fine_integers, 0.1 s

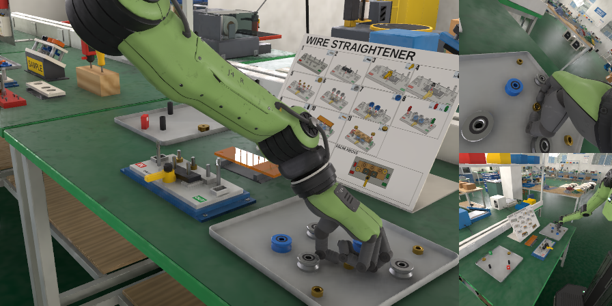R 320 -596 0, 0 3 -100, 9 -100 -3, 14, tips 17 26 106, 18 67 107, 6 43 74, -10 40 66. Base. Camera -321 -765 423, 81 47 -35, 50 -86 1
32002,-59620,23,-31071,-1416,-39,1359,1731,2640,10628,1759,6683,10744,574,4314,7379,-986,3984,6555,0,0,0

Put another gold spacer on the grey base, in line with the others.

31875,-59643,31,-31092,-1390,-57,1415,1726,2594,10630,1749,6717,10784,569,4318,7392,-988,3983,6564,8,-1,3
